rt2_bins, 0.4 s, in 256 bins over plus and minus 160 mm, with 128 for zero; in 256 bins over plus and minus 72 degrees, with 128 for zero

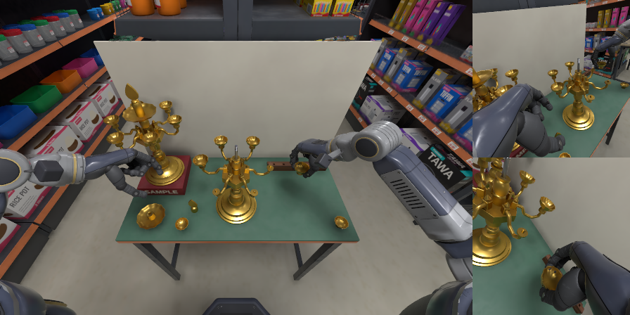R 491 -203 214, 1 5 -100, 87 49 3, 29, tips 15 24 124, 23 67 125, 6 69 125, -10 41 60, -22 40 55. L 386 211 292, -6 -52 -85, -90 40 -18, 32, tips 15 -14 124, 15 -79 125, 6 -43 74, -10 -40 66, -21 -39 59. Base. Head 0 47. Camera 112 0 673, 68 0 -73, 0 -100 0

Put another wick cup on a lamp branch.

0 126 183 167 130 127 129 185 128 127 128 128 128 128 128 129 129 128 128 130 129 127 129 128 128 128 128 128 128 170 128 128 128 128 128 128 128 128 128 128 128 128 128 128 128 128 128 128 128 128
